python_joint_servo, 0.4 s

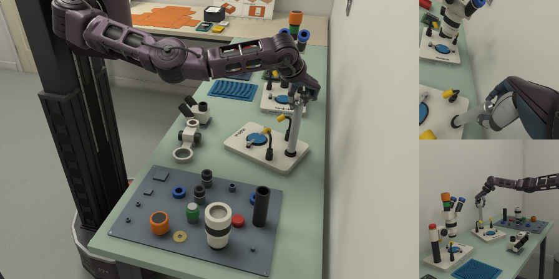R joints 76 14 -52 42 71 -67 -28, 683 -76 190, 0 -1 -100, 70 71 0, 17, tips 13 18 104, 13 58 106, 5 37 59, -8 34 53, -18 34 48. Torso joints 693. Base. Camera 672 -918 651, -23 78 -59, 96 28 0
arm.servo_j([1.318, 0.248, -0.916, 0.725, 1.242, -1.170, -0.486])
arm.gripper.move(0.017)
arm.move_thumb(0.013, 0.018, 0.104)
arm.move_index(0.013, 0.058, 0.106)
arm.move_middle(0.005, 0.037, 0.059)
arm.move_ring(-0.008, 0.034, 0.053)
arm.move_little(-0.018, 0.034, 0.048)
torso.move(0.693)
base.move(0.000, 0.000, 0.000)

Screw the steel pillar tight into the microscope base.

arm.gripper.move(0.003)
arm.move_thumb(0.001, 0.029, 0.104)
arm.move_index(0.025, 0.047, 0.104)
arm.move_ring(-0.008, 0.034, 0.052)
